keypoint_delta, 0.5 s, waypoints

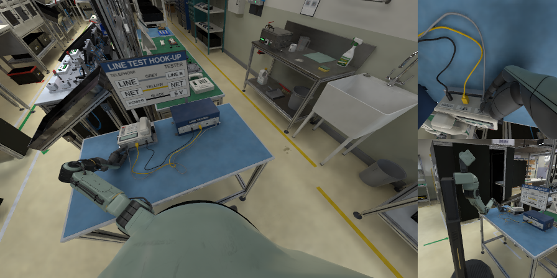R -485 664 468, 29 7 96, -9 100 -4, 2, tips 20 41 148, 22 70 151, 8 54 76, -13 52 67. Base. Head -12 50. Camera 716, 0 77 64, 100 0 0

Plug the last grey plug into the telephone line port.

R500500499501489501499511500t500492500i498510499m500499505r500499506 B500500500
